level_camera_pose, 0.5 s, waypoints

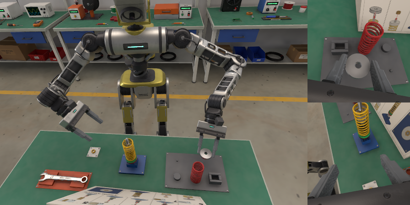R -272 567 470, 68 71 -18, -25 -1 -97, 84. L 183 649 400, -25 69 -68, -94 0 34, 46. Base. Camera 740, -3 67 74, 100 5 0
R432642368568571482475499403084 L546662350475569432406500534046 B500500500

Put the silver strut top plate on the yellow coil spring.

R429646368554584504508500400076 L521642350464569437413499550036
